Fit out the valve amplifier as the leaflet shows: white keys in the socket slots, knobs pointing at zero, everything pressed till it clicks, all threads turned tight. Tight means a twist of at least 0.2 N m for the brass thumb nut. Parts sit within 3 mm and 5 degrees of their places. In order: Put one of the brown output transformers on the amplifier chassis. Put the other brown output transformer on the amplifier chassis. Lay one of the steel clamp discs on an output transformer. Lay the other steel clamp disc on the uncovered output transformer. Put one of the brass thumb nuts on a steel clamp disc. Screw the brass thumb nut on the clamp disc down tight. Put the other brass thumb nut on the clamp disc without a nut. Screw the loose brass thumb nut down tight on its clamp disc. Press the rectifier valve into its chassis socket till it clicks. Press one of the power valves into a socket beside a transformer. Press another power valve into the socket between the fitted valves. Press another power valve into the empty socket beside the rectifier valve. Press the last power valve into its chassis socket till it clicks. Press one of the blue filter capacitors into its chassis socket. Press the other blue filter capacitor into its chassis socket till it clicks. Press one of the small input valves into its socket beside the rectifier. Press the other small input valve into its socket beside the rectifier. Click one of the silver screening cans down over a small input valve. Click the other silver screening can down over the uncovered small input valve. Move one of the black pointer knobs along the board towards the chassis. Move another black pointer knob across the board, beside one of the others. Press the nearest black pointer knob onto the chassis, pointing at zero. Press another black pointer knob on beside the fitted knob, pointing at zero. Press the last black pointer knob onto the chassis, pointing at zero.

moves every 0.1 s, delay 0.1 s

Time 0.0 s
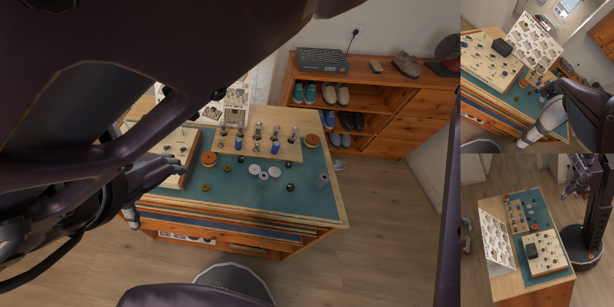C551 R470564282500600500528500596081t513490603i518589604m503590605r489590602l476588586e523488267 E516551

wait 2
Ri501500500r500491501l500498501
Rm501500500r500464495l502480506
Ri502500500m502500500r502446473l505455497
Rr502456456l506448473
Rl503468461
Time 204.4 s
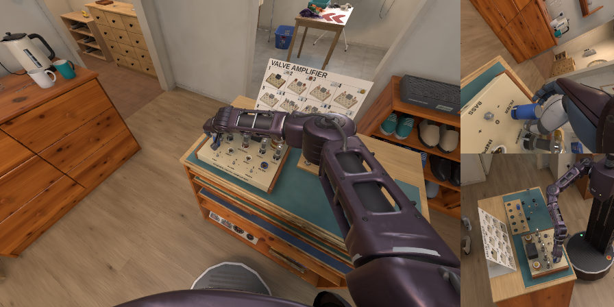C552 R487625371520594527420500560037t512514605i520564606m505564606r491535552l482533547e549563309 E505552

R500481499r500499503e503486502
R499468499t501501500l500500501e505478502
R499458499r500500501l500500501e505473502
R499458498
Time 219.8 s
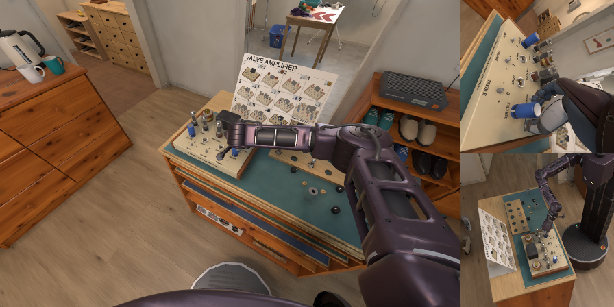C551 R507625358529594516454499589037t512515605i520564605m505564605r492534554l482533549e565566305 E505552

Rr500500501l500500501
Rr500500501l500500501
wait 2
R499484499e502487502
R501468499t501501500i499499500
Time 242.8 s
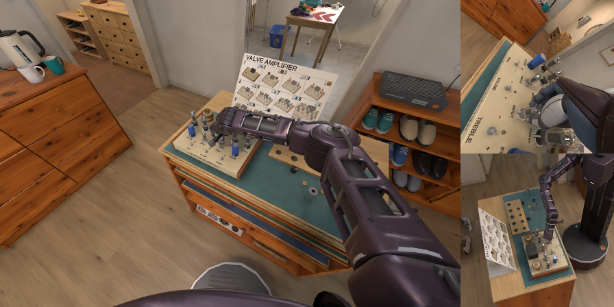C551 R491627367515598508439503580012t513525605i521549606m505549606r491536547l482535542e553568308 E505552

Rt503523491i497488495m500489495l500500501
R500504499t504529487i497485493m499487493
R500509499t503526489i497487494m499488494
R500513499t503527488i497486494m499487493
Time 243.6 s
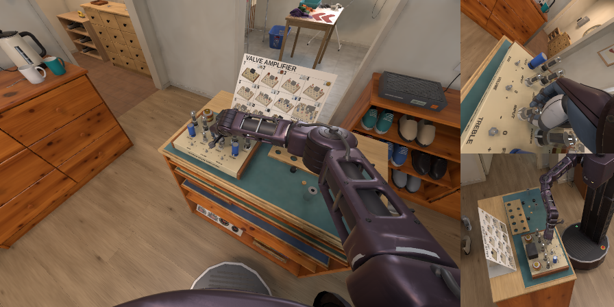C551 R491628368515598510440501580010t511526604i520547605m506549605r491536547l481535543e552570309 E505552

Rm499484491
hold
R502509501t506529487i500485493m500486493
R502500501t506526490i501487495m503489495
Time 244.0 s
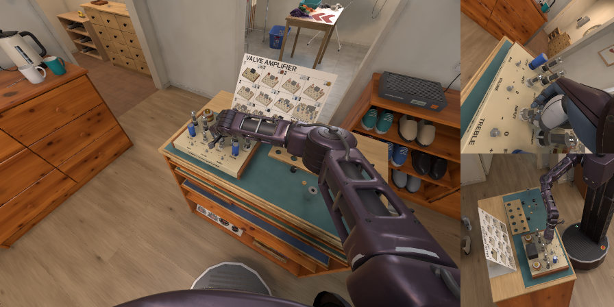C551 R491628368515598509440502580009t509526604i517548605m501548604r491536547l481535542e552570309 E505552

R501495501t506523492i501488496m504490496
Rt504520493i500489496m503491496
Rt502519493
Rt502519493i498490496
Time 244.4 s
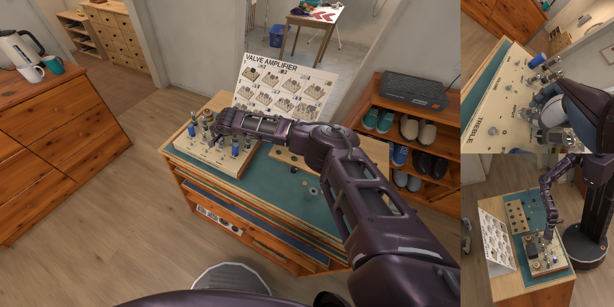C552 R491627367516598508440503580010t512526604i521548606m505549605r491537547l481535542e553569307 E505552

Rt502518494i497491496
Rt501513496i498493497m500493497
R499499499t500505499i499498499m500498499
Rt500499500i501501500m500501500
Rt500497500i500503500m500503500
R499500499t500496500i500505500m500505500
Rt500492500i501512500m500510500r500498502l501499503
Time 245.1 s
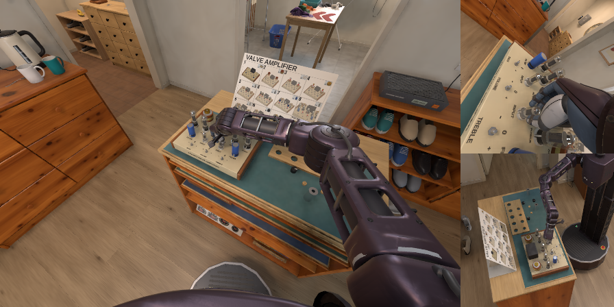C551 R491627367516598508440503580016t512523605i521550605m505552605r491537547l481535542e553569307 E505552

Rt501495500i500509500m500508500r500499503
Rt501498500i499505500m500504500r500498506l501498505
Rt501501500r500499503l500499502
Rr500498503l500500501
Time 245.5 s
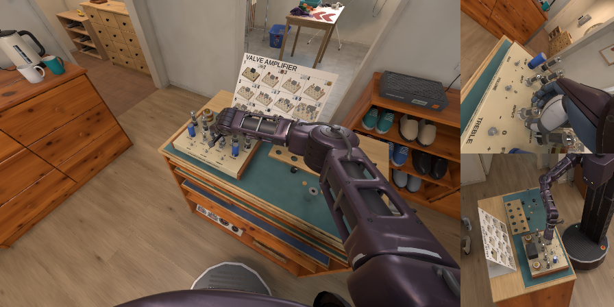C552 R491627367516598508440503580030t512518605i521560606m505560605r491534551l482533546e553569307 E505552

R500500498t500501500r500499503l500500501
Rr500500503
Rr500500502
Rl501500501
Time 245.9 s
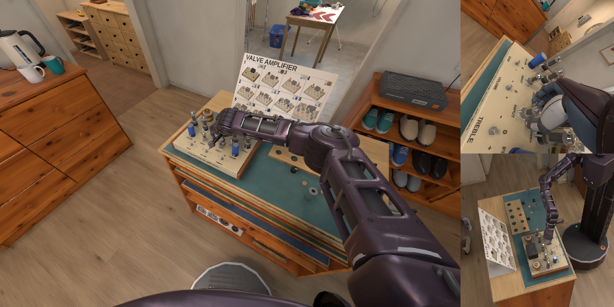C551 R491628367516598508440503580028t513519605i520560606m505559605r492533555l482533548e553569307 E505552

Rr500500501l501500501
Rl500500501
R499491499l500500502
R499477499e505484502
R505465495501499499500t500493500i500507500m500507500
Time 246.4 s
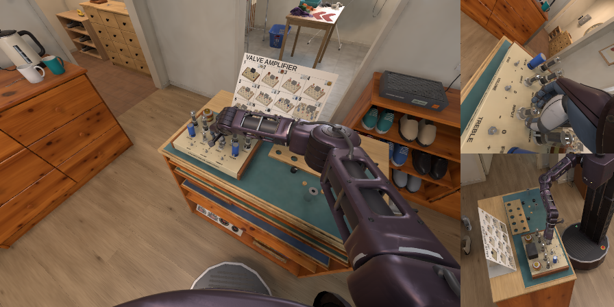C552 R491624367516598508440503580028t513519605i520560606m505559605r492533556l482533550e554566308 E505552

R516461488501497499500
R530471480501496498500
R541489474502494498500
R546504470502493498500
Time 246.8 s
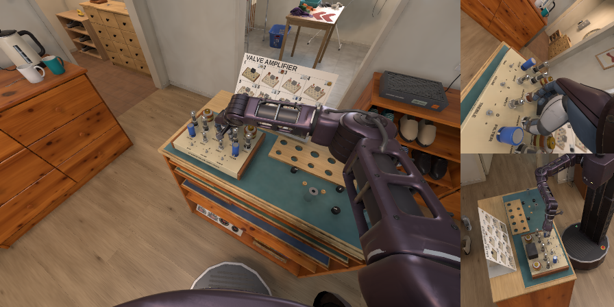C551 R502613360517598512436502577042t513512605i520566606m505566606r492533556l482533550e568560305 E505552

R548511468502493498500e552501475
R548512468502493497500e549499472
R548512468502493497500
R547512468502493498500
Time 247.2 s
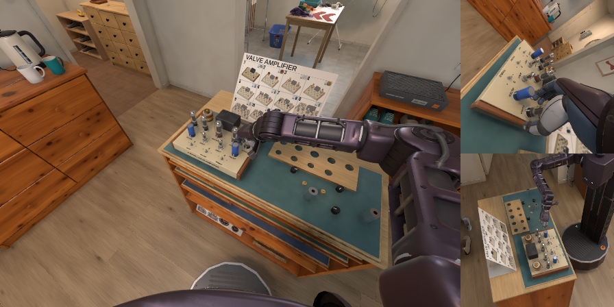C551 R522617348519597517429501570042t513512605i520567606m505566606r492533556l482533550e589560294 E505552

R548512468502493498500
R548512468502493497500
R547512468502493497500
R547511468503493498500
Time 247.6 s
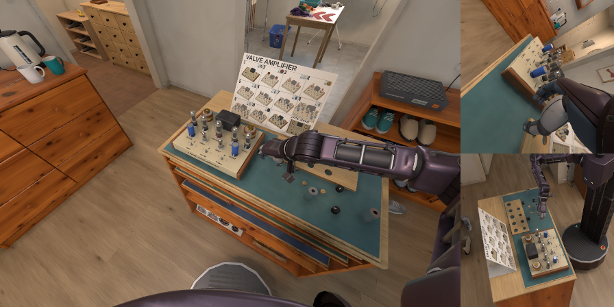C551 R541622335520595523422501563042t513512605i520567606m505566606r492533556l482533550e605560276 E505552

R548511468503493498500e529492449
R548511469503493498500e525490448
R547511470503493498500e519491450
R543510472502494499500e514492454
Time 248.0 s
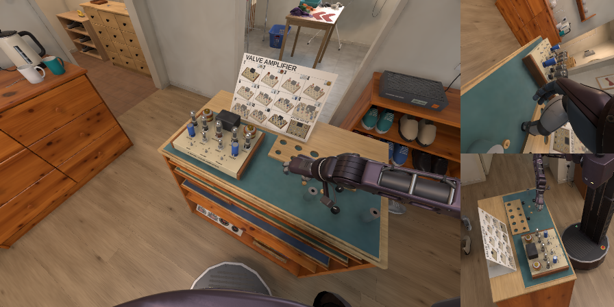C551 R561626323520593530416500554042t513512605i520567606m505566606r492533556l482533550e615557255 E505552

R535508477502495499500
R522505485
R510503493
hold
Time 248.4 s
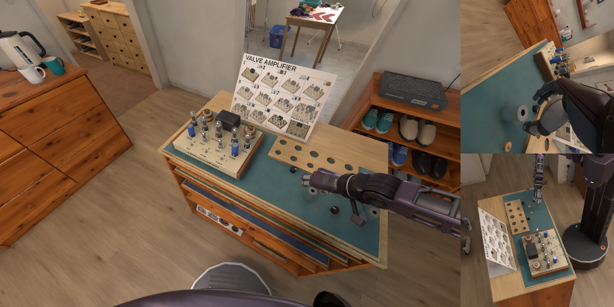C551 R572629316519593533414500550042t513512605i520567606m505566606r492533556l482533550e617556244 E505552

hold
hold
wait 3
R498500501
R498500501500499500500
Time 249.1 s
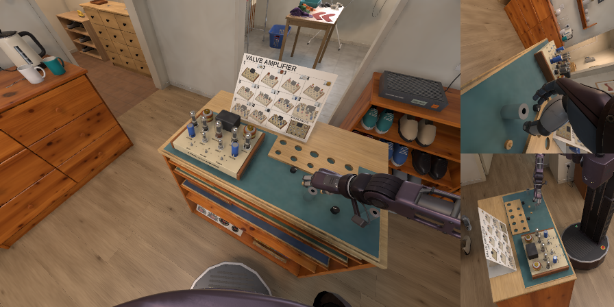C551 R572629316519593532414500551042t513512605i520567606m505566606r492533556l482533550e617556244 E505552

R499500500
hold
hold
R499510499t500502500i500499500m500499500
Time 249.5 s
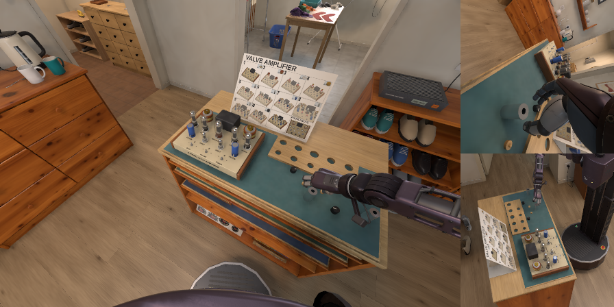C551 R572629317519593532413500550042t513512605i520567606m505566606r492533556l482533550e617556244 E505552

R500520499t500507499i500497499m500497499r500500499l500500499
R500522499t500501500i500499500m500499500r500501500l501500500
R499517500t500507499i500496499m500496499r500500499l500500499
R498509500t500498500i500499500m500499500r500500501l501500500
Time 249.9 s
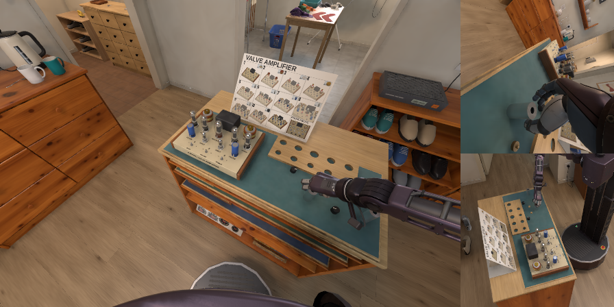C551 R572636316519593532413500550037t513516604i520565605m505565605r492534555l482533550e617558247 E505552

hold
R499500499m500501501l500500501
Rt500504500i500496500m500496500
Rt500504500
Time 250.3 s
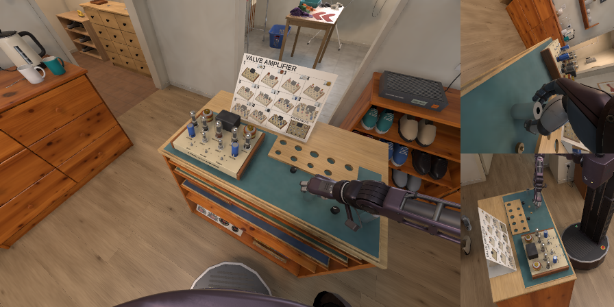C551 R572638316519593532413500550036t513515604i520563605m505564605r492534556l482533550e617559248 E505552

Rt500505500i500496500m500495500r500500499
Rt500504500i500496500m500495500
Ri500496500m500495500
Rt500498500i500496500m501500500
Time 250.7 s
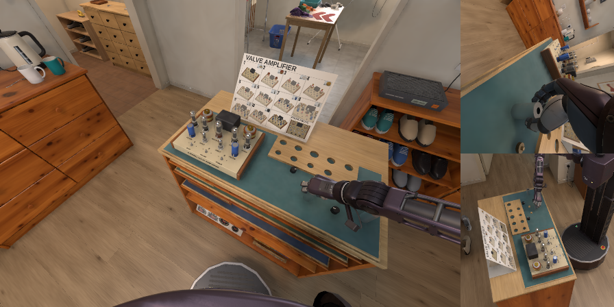C551 R572638316519593532413500550027t513519604i520558605m505558606r492534555l482533550e617559247 E505552

R499500500t500504499i499500500m500498499l500500499
Rt501512497i499497499m500495498r500500498l500500498
Rt502517496i499496498m500493497l501500498
Ri499494498r500500497l501500498
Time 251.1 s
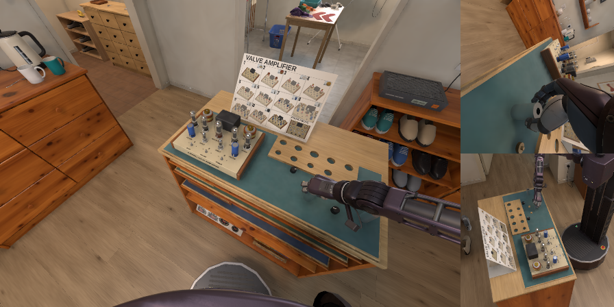C551 R572638316519593532413500550025t513520604i520558605m505558605r492534554l482533549e617559248 E505552

Ri499493498m500491497l501501498
Rt500514497r500500498
Rt500515496r500500498l500500498
Ri499493499r500500498l500500498
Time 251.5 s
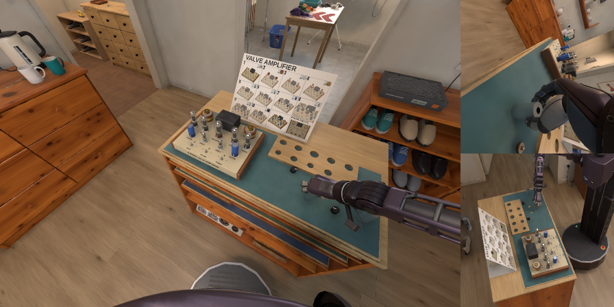C551 R572638316519593532413500550024t513521604i520557605m506557605r492534552l482534547e617559248 E505552

Rt501516496r500500498
Rr500500498l500500498
R498491500i499492498r500501498
R497477501
